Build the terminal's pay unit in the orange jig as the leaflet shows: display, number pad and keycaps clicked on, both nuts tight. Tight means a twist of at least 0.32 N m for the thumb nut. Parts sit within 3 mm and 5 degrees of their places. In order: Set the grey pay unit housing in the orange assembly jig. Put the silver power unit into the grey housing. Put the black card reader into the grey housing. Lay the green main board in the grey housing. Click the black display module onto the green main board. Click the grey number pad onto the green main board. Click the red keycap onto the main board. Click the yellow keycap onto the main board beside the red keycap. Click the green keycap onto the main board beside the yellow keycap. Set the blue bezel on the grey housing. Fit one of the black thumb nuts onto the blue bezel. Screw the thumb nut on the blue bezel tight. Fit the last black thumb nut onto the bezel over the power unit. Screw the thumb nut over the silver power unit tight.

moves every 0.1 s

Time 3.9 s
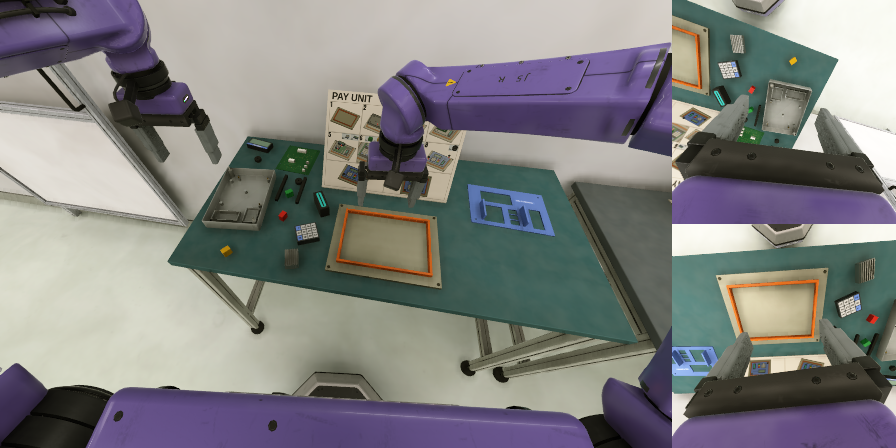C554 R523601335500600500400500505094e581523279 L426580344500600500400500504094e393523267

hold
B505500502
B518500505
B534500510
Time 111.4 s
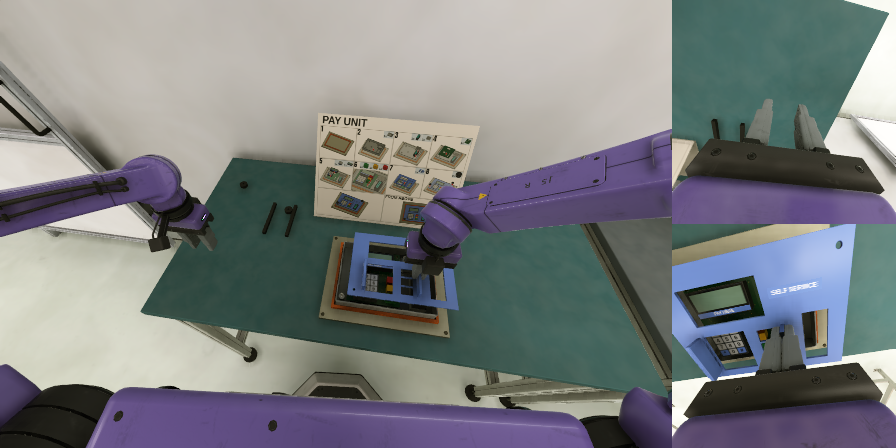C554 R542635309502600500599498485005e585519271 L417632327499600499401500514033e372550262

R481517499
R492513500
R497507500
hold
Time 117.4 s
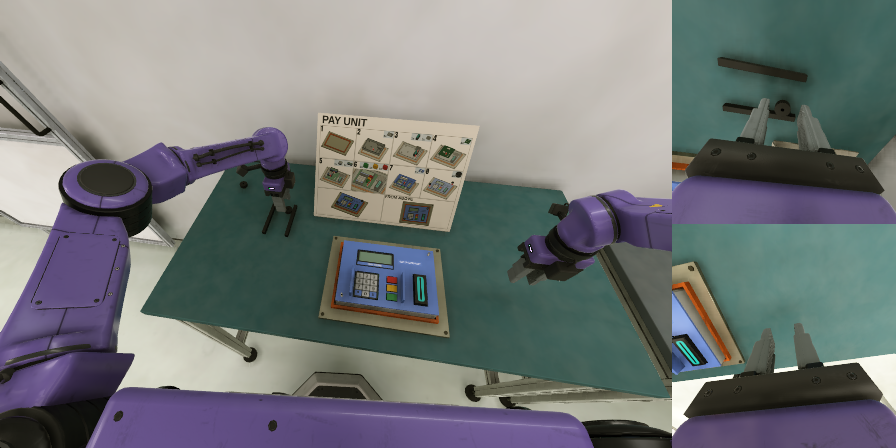C554 R601633306500600500599500486030e606520245 L456650375500600500514500599041e417568306

L501522499
L500520499
L500513500
hold
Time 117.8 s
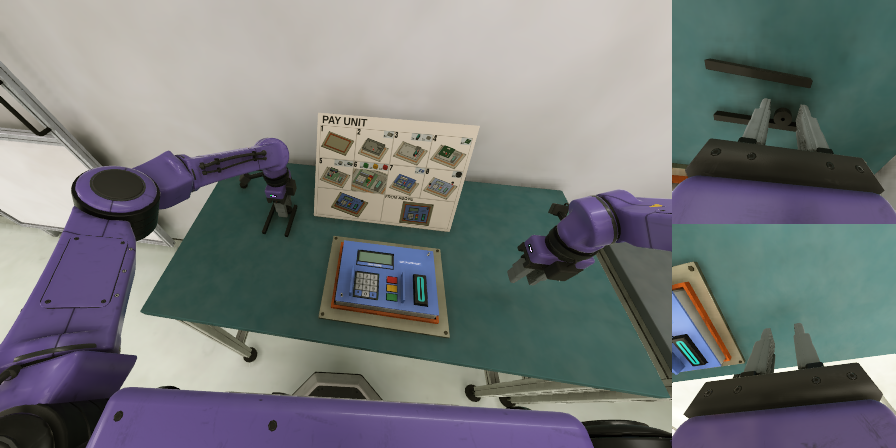C554 R601633306500600500599500486030e607520245 L456657375500600500514500599038e418571306

hold
L500501500500500500462
hold
hold
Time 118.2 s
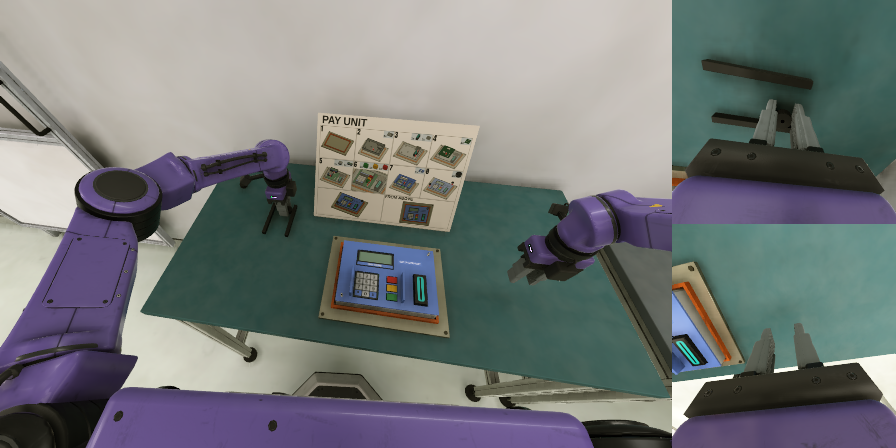C554 R601633306500600500599500486030e606520245 L456658375500600500514500599023e418571306

L500500500
hold
hold
L500490500
L500478500e494490498
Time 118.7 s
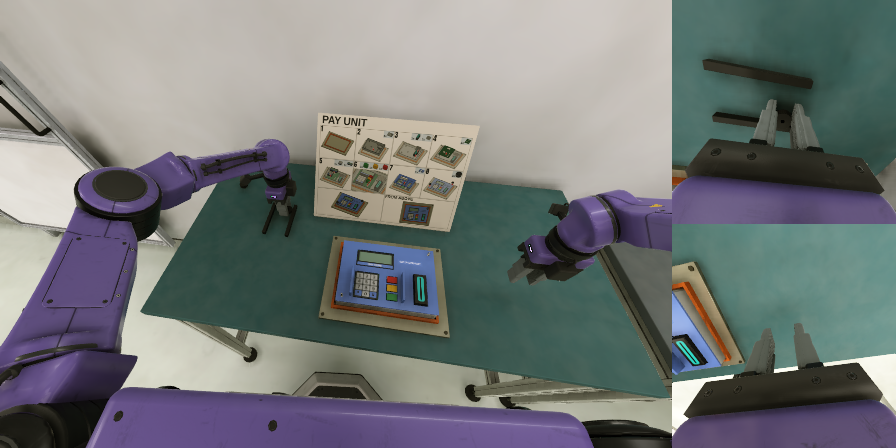C554 R601633306500600500599500486030e606520245 L456656375500600500514500599023e418571306

L500459500e492480497
L501446497e490473495
L505440490500496500500e487467492
L512444479499491500500
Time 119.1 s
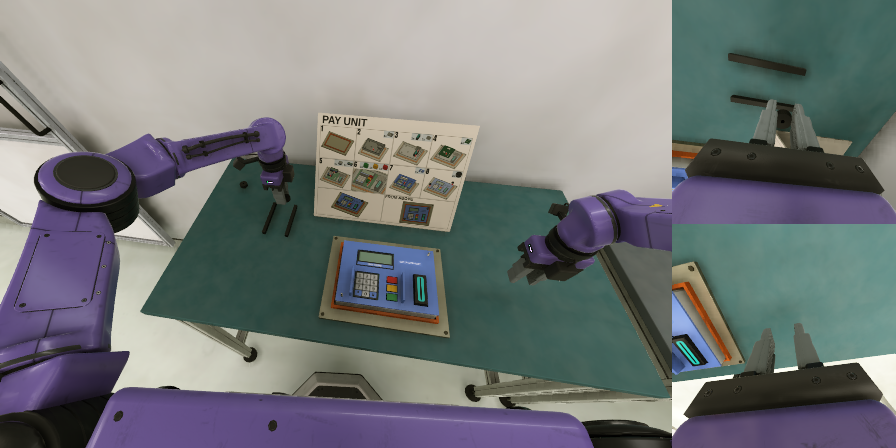C554 R601633306500600500599500486030e607520245 L457640373501600501512499599023e415563305

L519461465499484500500
L525478455499479500500
L528491448499476500500
L530497446499475500500e496475490
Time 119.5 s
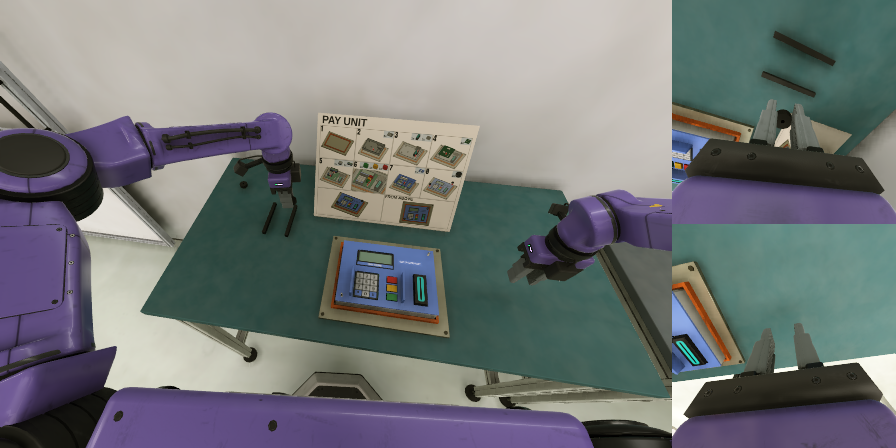C554 R601633306500600500599500486030e607520245 L465632360500600501490499600023e411552301

L530499444499475500500e499476491
L530500444499475500500e503477492
L530499444499475500500
L530499445499475500500
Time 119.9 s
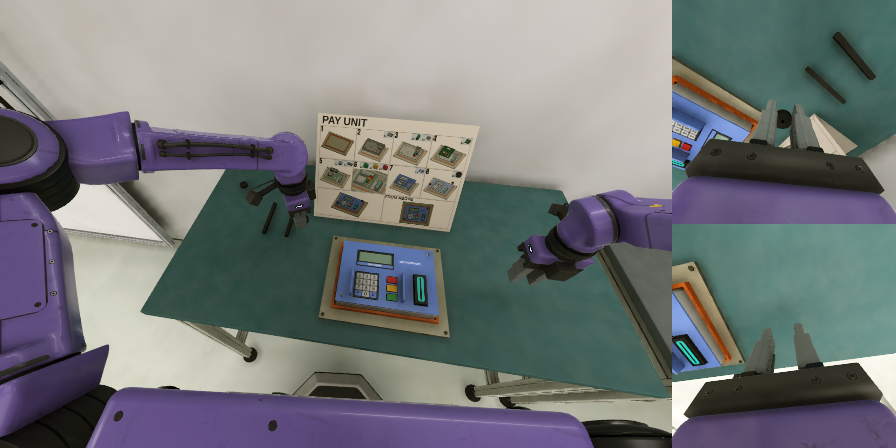C554 R601633306500600500599500486030e607520245 L475632343500600501464499593023e411545298

L530499445499475499500
L530500445499475499500e518475492
L530500445499475499500e521476492
L530500445499475500500e525476492
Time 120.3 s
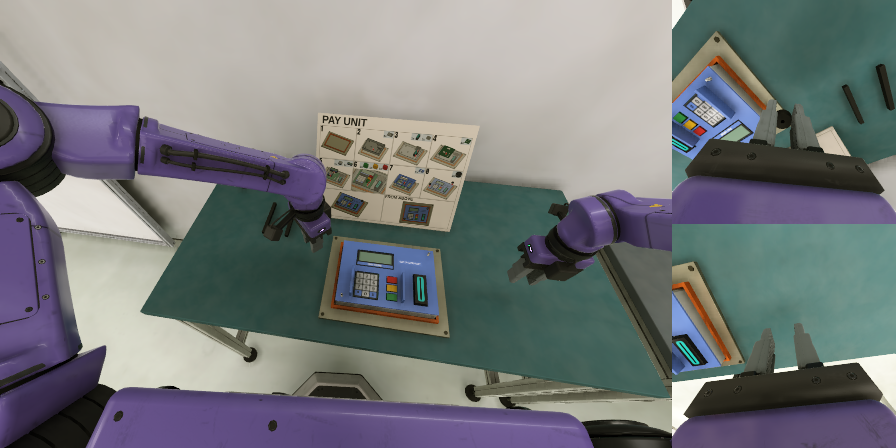C554 R601633306500600500599500486030e606520245 L484632325500600501439499580023e417536295

L530499445499475500500e529475491
L530499445499475500500e532475489
L530499446499476500500e535476487
L528502449499477499500e536479487
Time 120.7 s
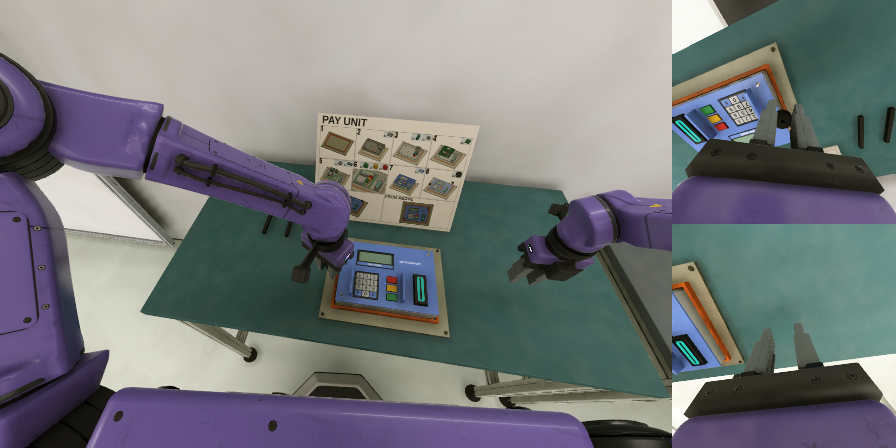C554 R601633306500600500599500486030e606520245 L494632308500600500420499560023e427528292

L522507460499482499500e532486490
L514513471499487499500e526493495
L508514484500493500500e518499500
L503512493e511502502
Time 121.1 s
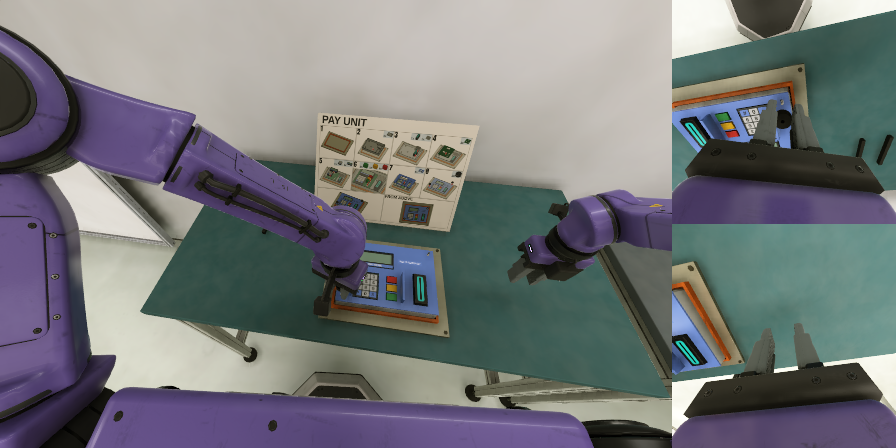C554 R601633306500600500599500486030e606520245 L499635299500600500412500548023e436524290

Le505502502
hold
hold
hold
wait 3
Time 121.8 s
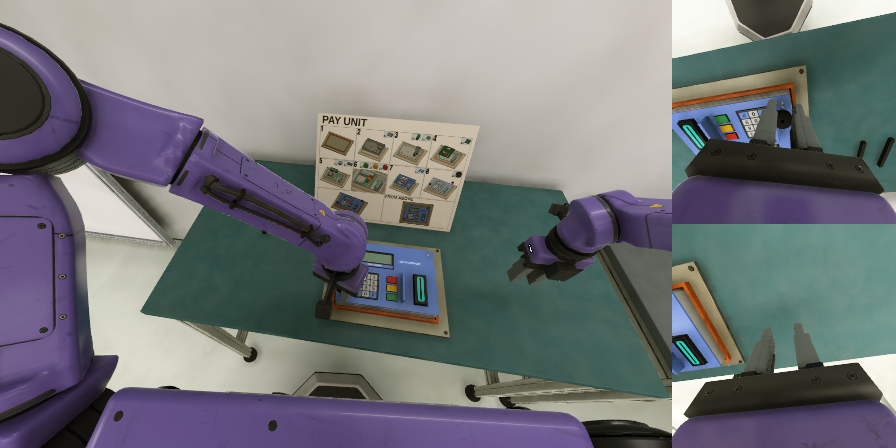C554 R601633306500600500599500486030e606520245 L499637299500600500412500548023e437525290

L500504500
L500508500
L500511499499499500500
L500512500
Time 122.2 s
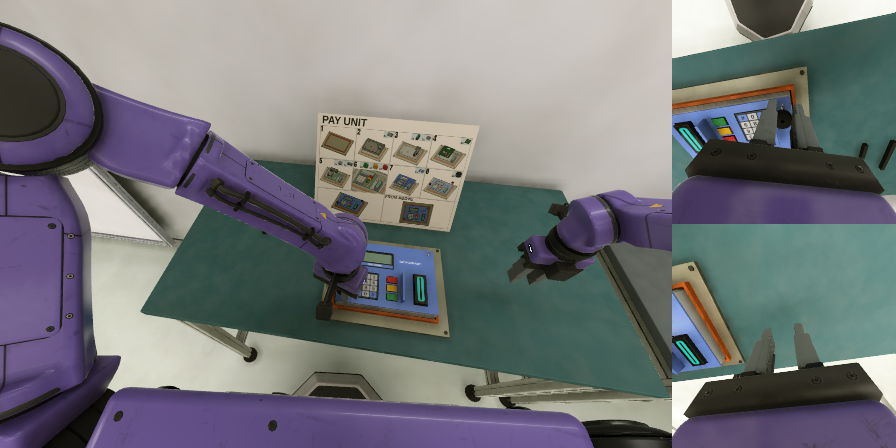C554 R601633306500600500599500486030e606520245 L499639299500600500412500547023e438526291

L500512500
L500512500
L499511499
L500511499
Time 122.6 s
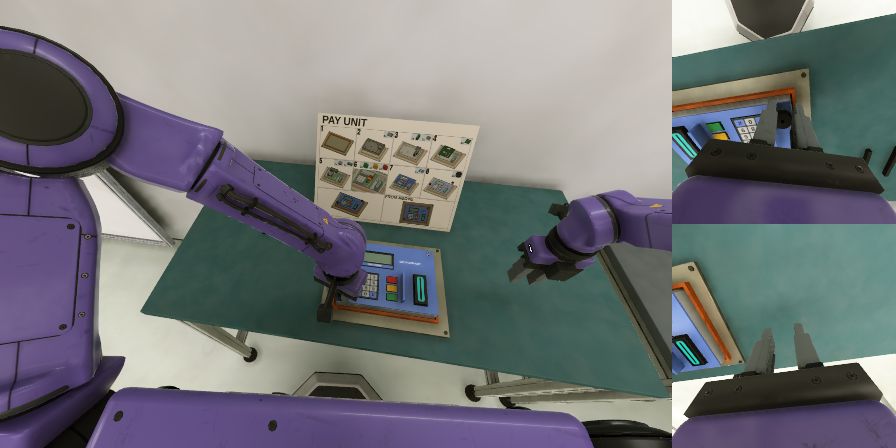C554 R601633306500600500599500486030e606520245 L499643299500600499412500547023e441527292

L500510500
L500509500
L500506500
hold
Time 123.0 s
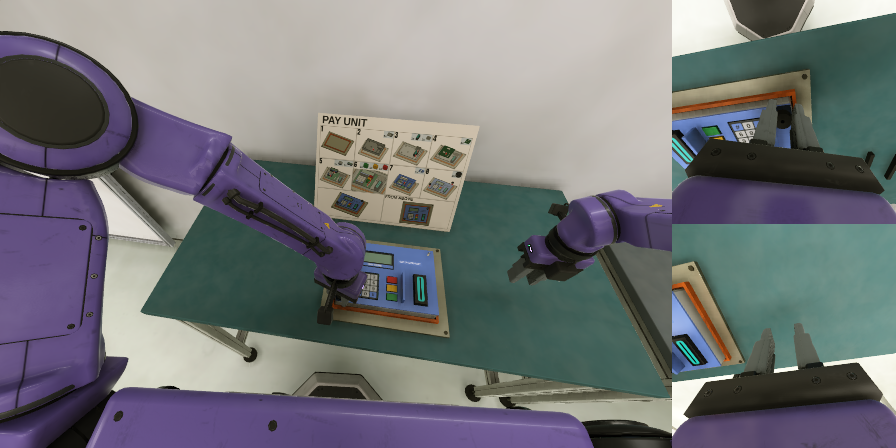C554 R601633306500600500599500486030e607520245 L499645299500600500412500547023e442528293

hold
hold
L498503501500525500500e488511509
L497503503500549500500
L496503504500569500500e470529521
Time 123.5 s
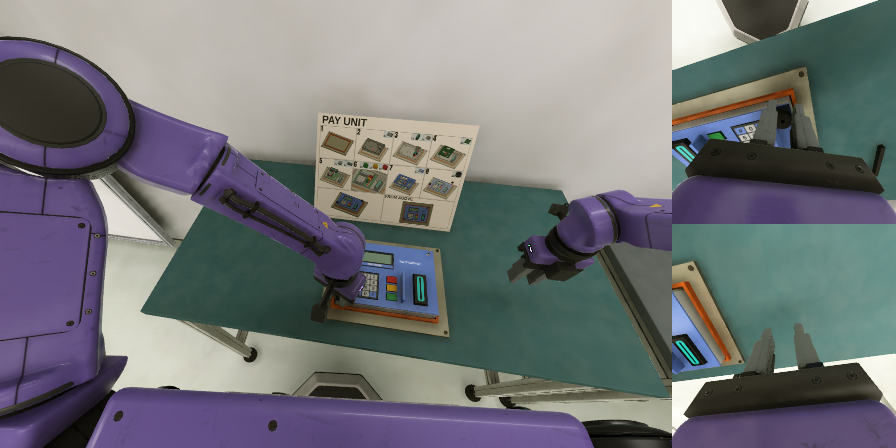C554 R601633306500600500599500486030e606520245 L498645299500600500423500563023e439530295

L496503506500576500500e471531520
L498503507500579500500e471533519
L499503507500579500500e475533516
L501503507500580500500e479532514
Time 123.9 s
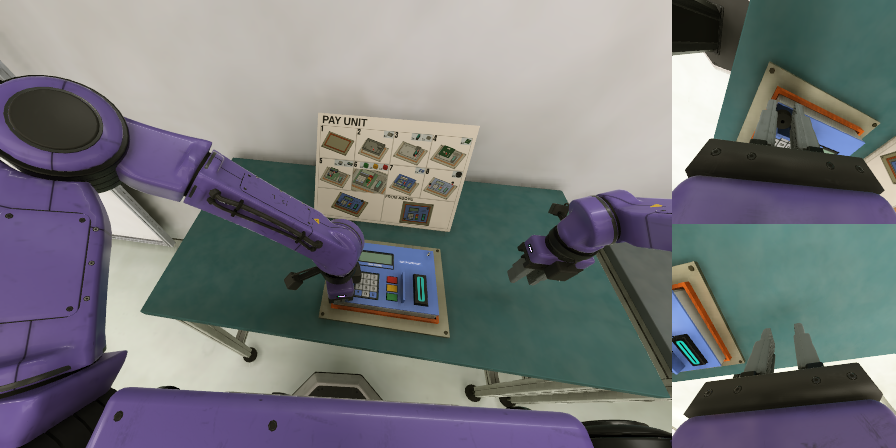C554 R601633306500600500599500486030e607520245 L498645301500600500496500600023e430540300

L502503506500576499500e482531512
L502503504500556499500e488522508
Le493515505
L500503501500513500500
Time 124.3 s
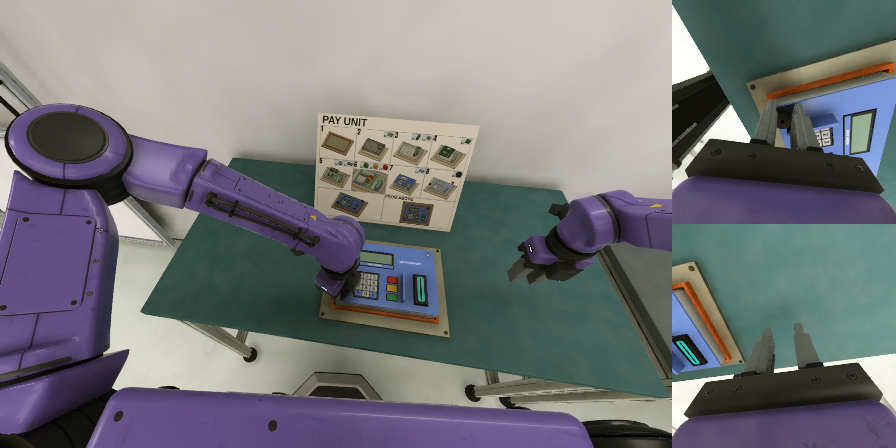C554 R601633306500600500599500486030e607520245 L498645302500600499559500581023e426547303

L500503500
hold
hold
L499502498500476500510
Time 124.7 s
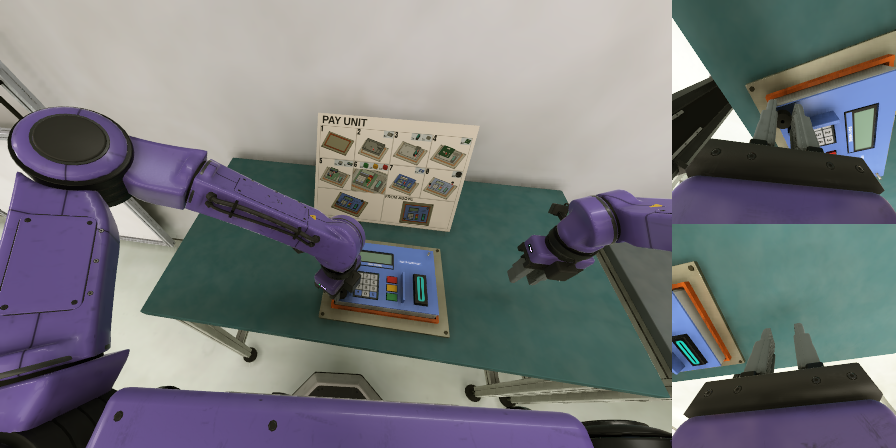C554 R601633306500600500599500486030e607520245 L498645303500600499562500579023e426548303

L498502496500452500507e510483494
L498500495500432500500e515473490
L499499493500424500500e518471488
L500499493500422500500e523470486
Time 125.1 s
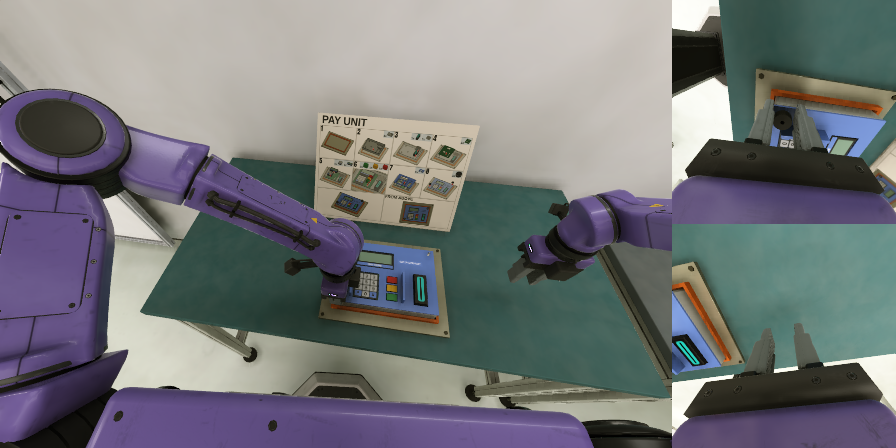C554 R601633306500600500599500486030e606520245 L497645301500600500506500600030e429541301

L502499493500421500500e526470484
L503500494499421500500e530471482
L504500495499425500500e531473481
L503500497499445500500e523481486
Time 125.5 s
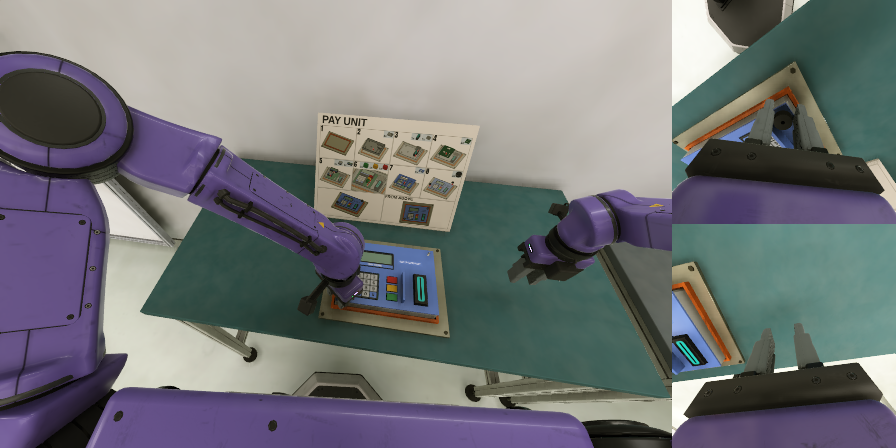C554 R601633306500600500599500486030e606520245 L498645299500600500428500569030e438531295

L502499499500473500470
L499500501500512500500
L496500503500544500500e480517513
L496500504500566500500e470526518
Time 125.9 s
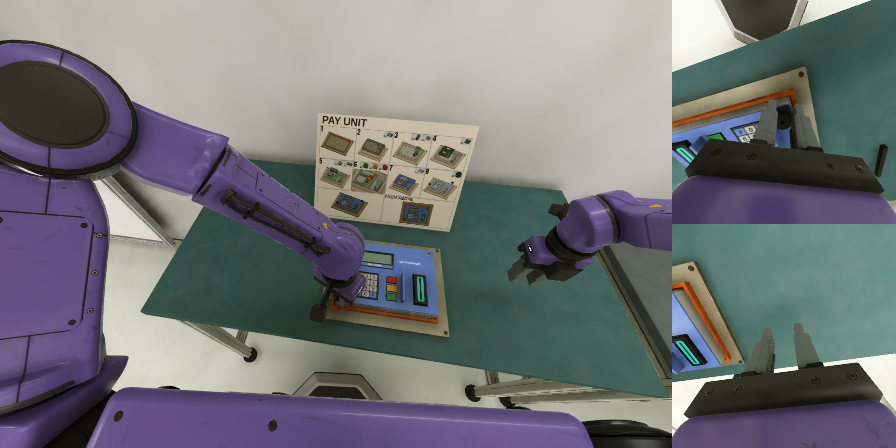C554 R601633306500600500599500486030e606520245 L498646299500600500423500564022e440531295

L496500505500575500500e468531519
L498500506500578500500e472531517
L499500507500579500500e474533516
L501500507500579499500e478531513
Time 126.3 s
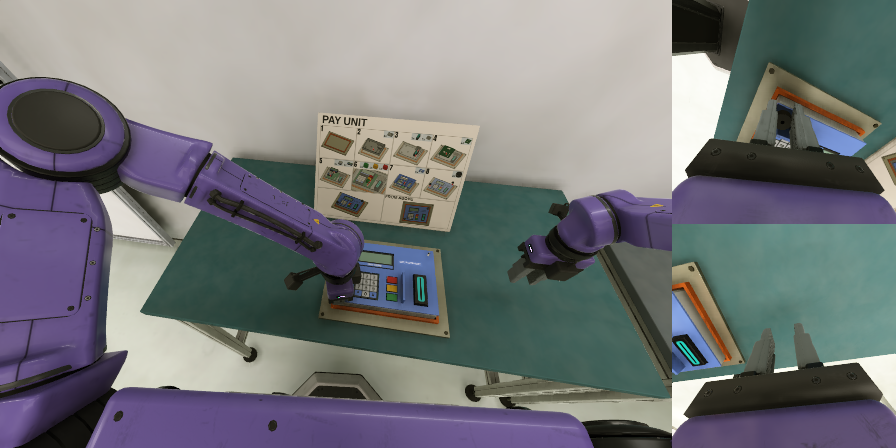C554 R601633306500600500599500486030e607520245 L498645301500600499496501600022e430540300

L502500506500575499500e481530511
L502500504500555499500e488521507
L501500502500527499510e493511503
L499500499500488500507
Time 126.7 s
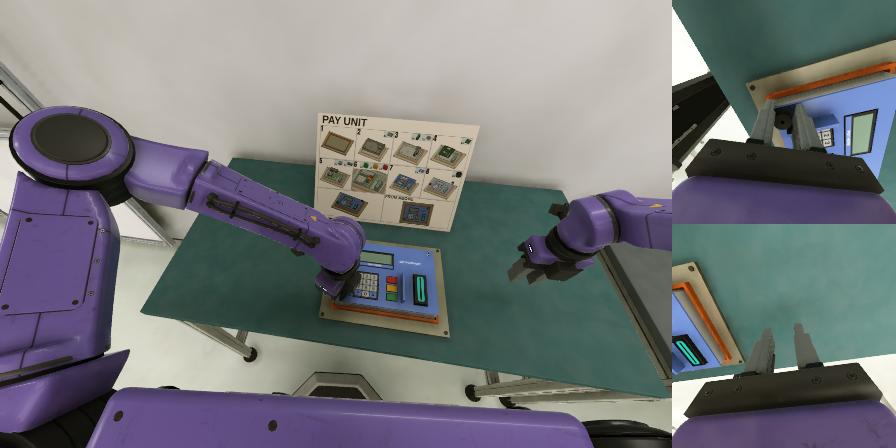C554 R601633306500600500599500486030e606520245 L498645302500600499559501581032e426548303

L498500496500456500500e509483494
L498500494500434500500e514475491
L499500493500425500500e518472489
L501500493500422500500e522471487
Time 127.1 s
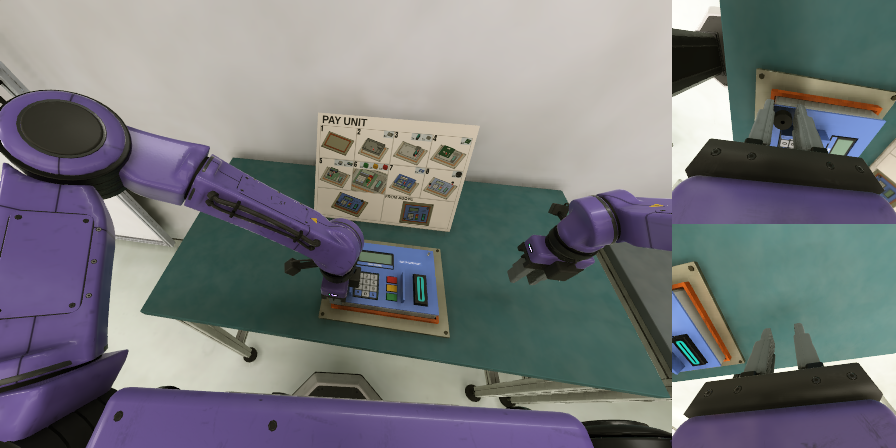C554 R601633306500600500599500486030e606520245 L498646301500600500506500600029e429541301

L502499493500421500500e525471485
L503499494499421500500
L504499495499425500500
L503500497500445500500
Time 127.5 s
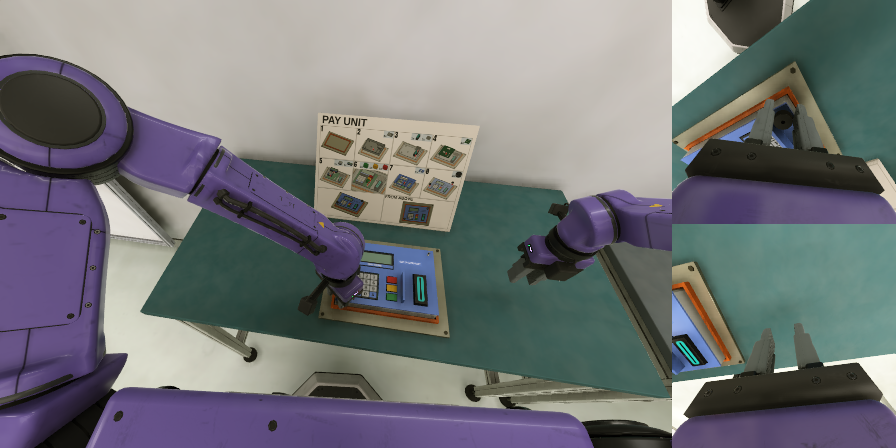C554 R601633306500600500599500486030e606520245 L498645299500600500428500569029e438532296

L502500499500473500471
L499500501500512500500e493506505
L497500502500544500500
L496500504500566500500e470527519
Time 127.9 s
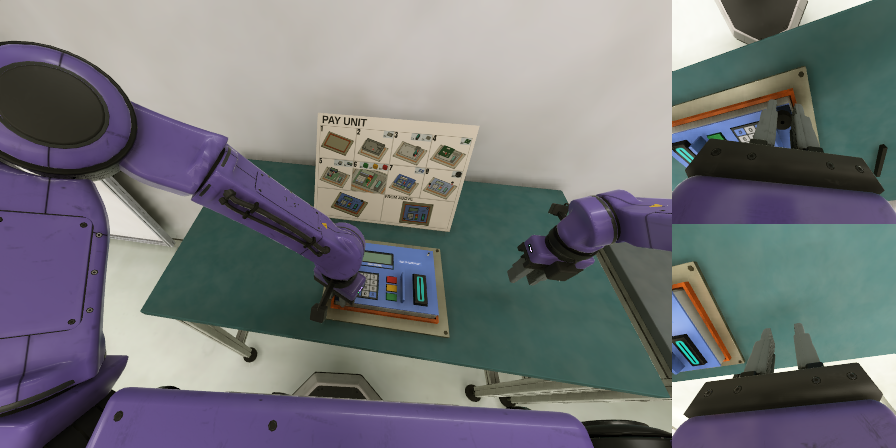C554 R601633306500600500599500486030e606520245 L498645299500600500423500564022e439531295

L496500505500576500500e469531519
L498500506500579500500e470533518
L499500507500579500500e474532515
L500500507500579499500e478530512
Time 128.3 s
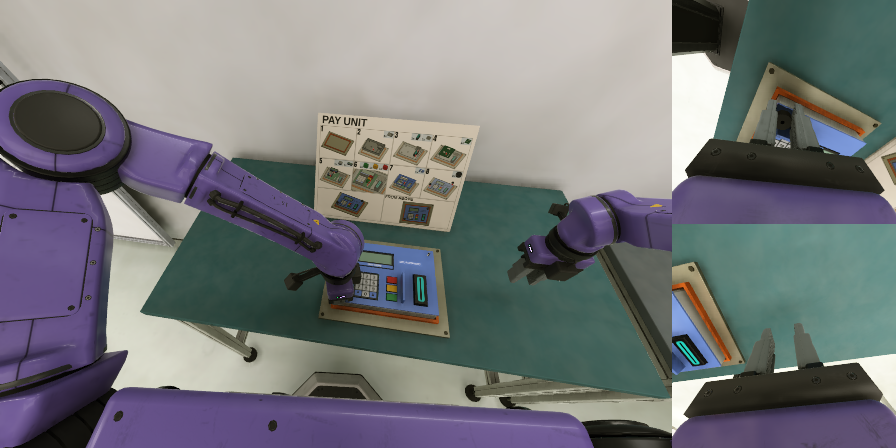C554 R601633306500600500599500486030e607520245 L498645301500600500496500600022e430541301

L502500506500575499500e482529510
L502500504500555499500e488521507
L501500502500527500510e494512504
L499500499500488500507
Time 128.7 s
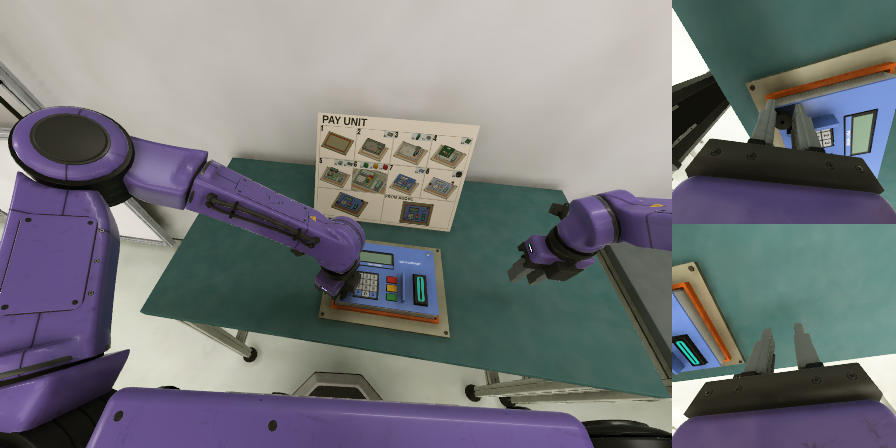C554 R601633306500600500599500486030e607520245 L498645302500600500559500581032e426548303

L498500496500456500500e508484495
L498500494500434500500e514475491
L499499493500425500500e518472489
L501499493500422500500e522470486
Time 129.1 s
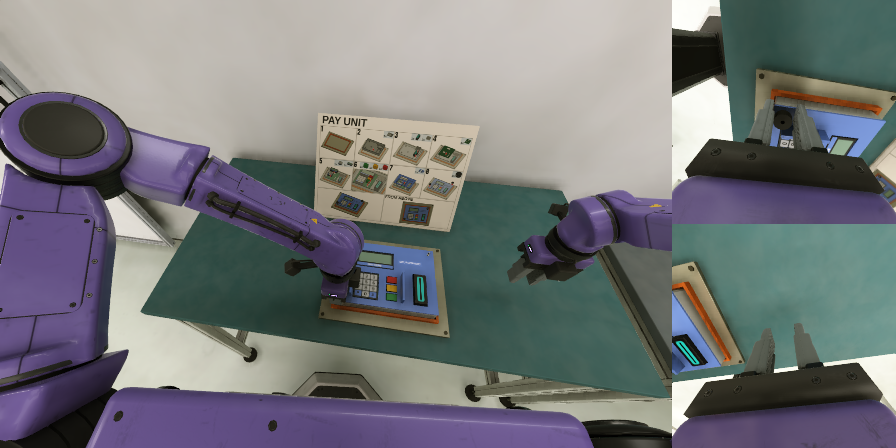C554 R601633306500600500599500486030e606520245 L497646301500600500506500600029e429542301

L502499493500422500500e526470484
L503500494499421500500e529470482
L504500495499425500500e530472482
L503500497500445500500e523480486
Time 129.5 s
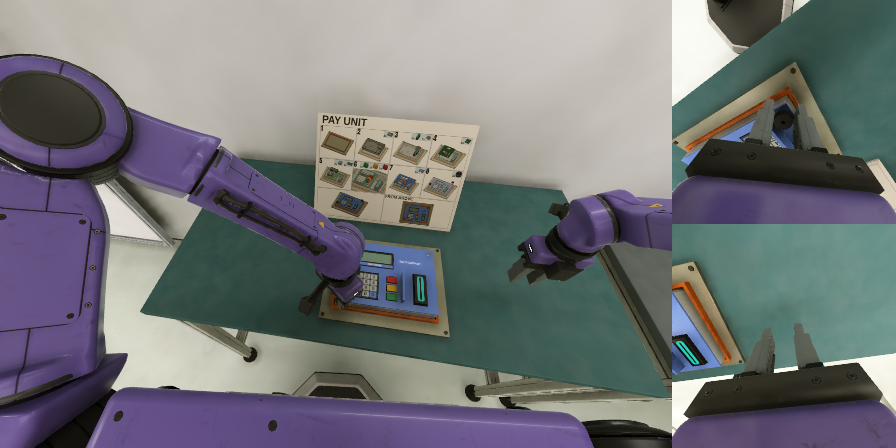C554 R601633306500600500599500486030e606520245 L498645299500600500428500569029e438532296

L502500499500473500471
L499500501500512500500
L496500503500544500500e479517512
L496500504500566500500e472525517
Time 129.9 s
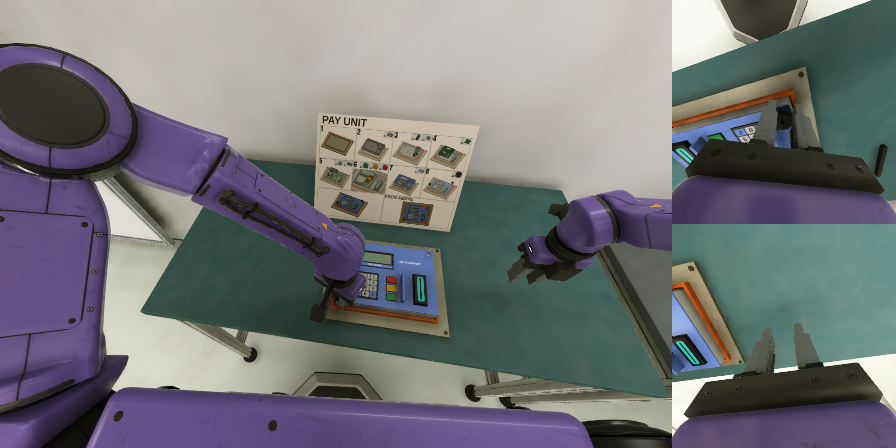C554 R601633306500600500599500486030e607520245 L498646299500600500423500564023e439531295

L497500506500576500500e469530518
L498500506500579500500e471532517
L499500507500579499500e474532515
L501500507500579499500e478531513
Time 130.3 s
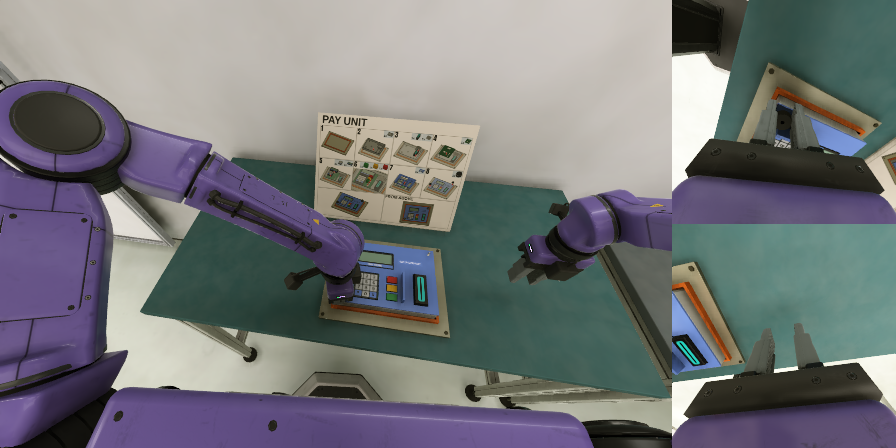C554 R601632306500600500599500486030e607520245 L498645301500600500497500600023e430541301

L502500506500575499500e483528510
L502500504500555499500e488521507
Le493514504
L500500501500512500500
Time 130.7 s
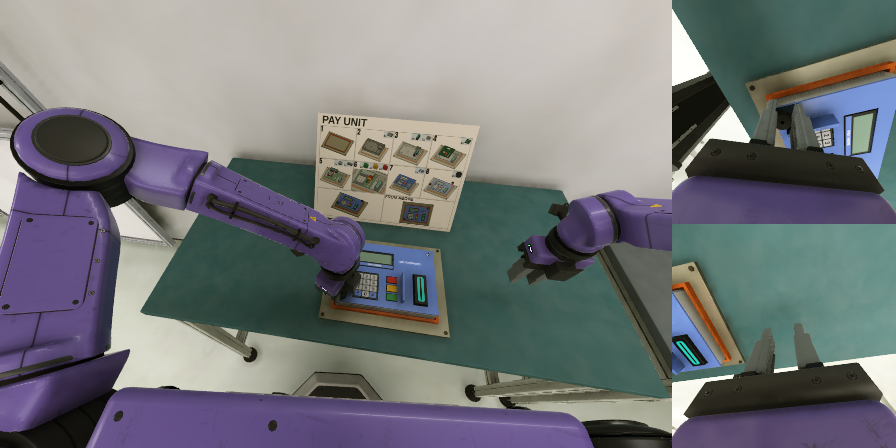C554 R601633306500600500599500486030e606520245 L498646302500600500560500580023e425548303

L500500500
hold
hold
L499500498500476500510
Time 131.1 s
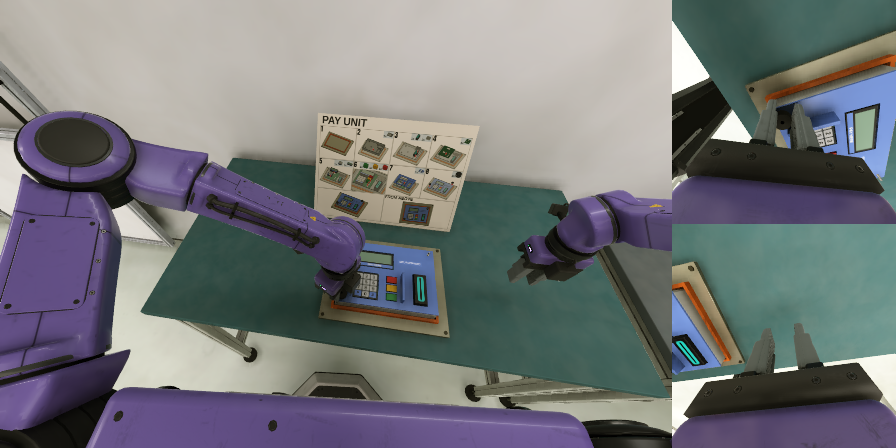C554 R601633306500600500599500486030e606520245 L498646303500600500562500579023e425549304

L498500496500452500506e509482494
L498499494500431500500e514474491
L499499493500424500500e518472489
L500499492500422500500e522470487
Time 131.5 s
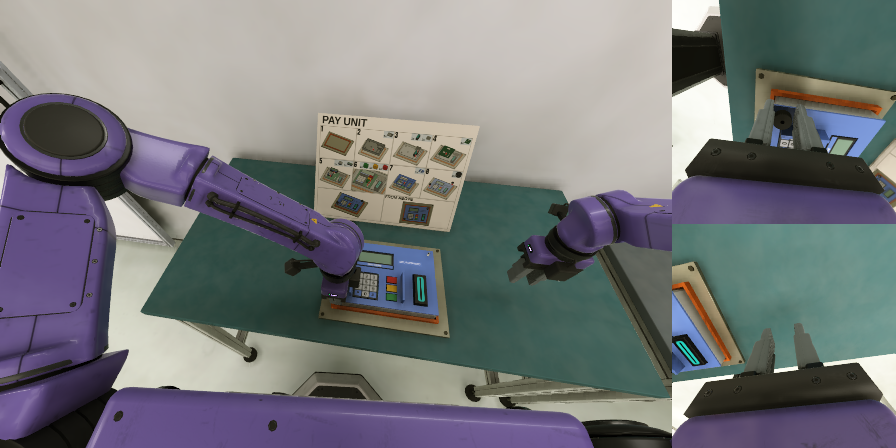C554 R601633306500600500599500486030e606520245 L498646301500600500506500600029e429542301

L502500493499421500500e527469484
L503500494499421500500e529470482
L504500495499425500500e530473481
L503499497500445500500e522481486
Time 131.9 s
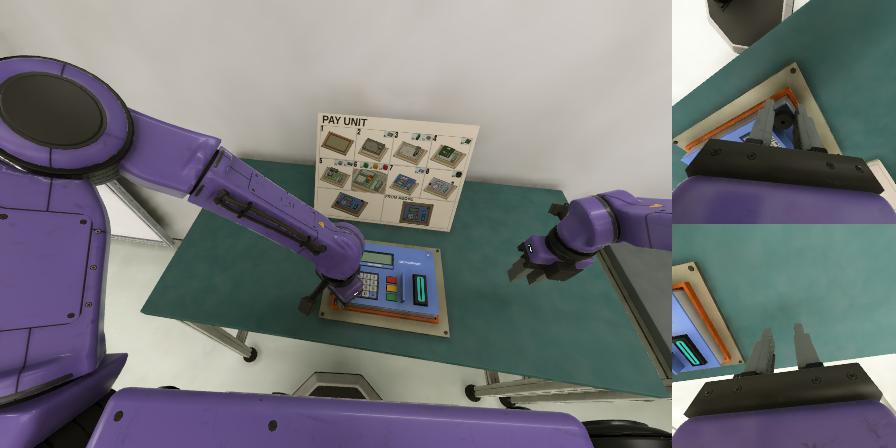C554 R601633306500600500599500486030e606520245 L498646299500600499428500569029e438532296

L501499499500473500471
L499500501500512500500
L497500503500544500500e480517513
L496500504500566500500
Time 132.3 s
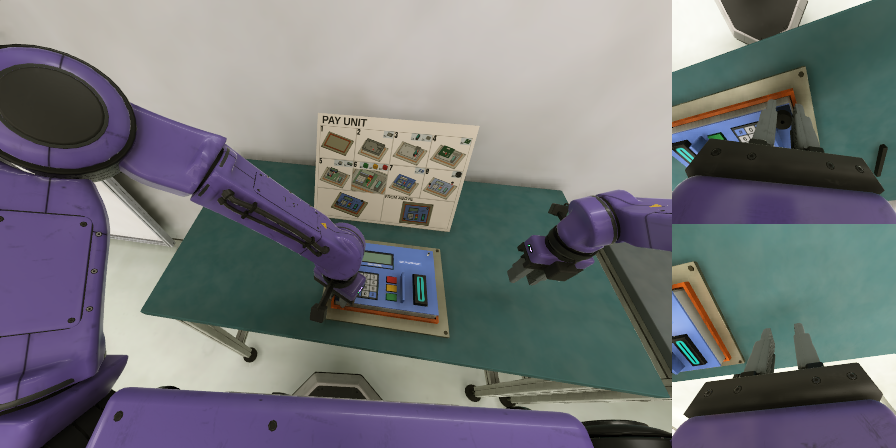C554 R601633306500600500599500486030e606520245 L498645299500600500423500564023e438532296

L497500506500576500500e470531518
L498500506500579500500e472532516
L499500507500579500500e474533515
L501500507500579499500e478530512
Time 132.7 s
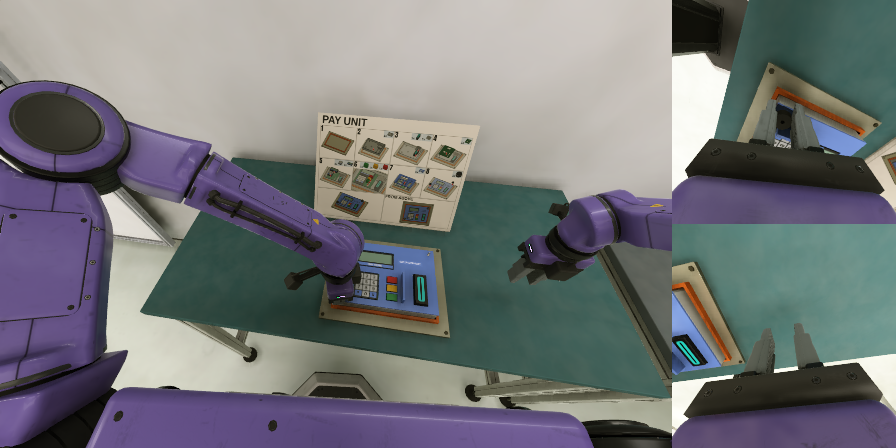C554 R601633306500600500599500486030e607520245 L498645301500600500497500600023e430541301

L502500506500575499500e482529510
L502500504500555499500e488521507
L501500502500527500510e494512504
L499500499500488500506
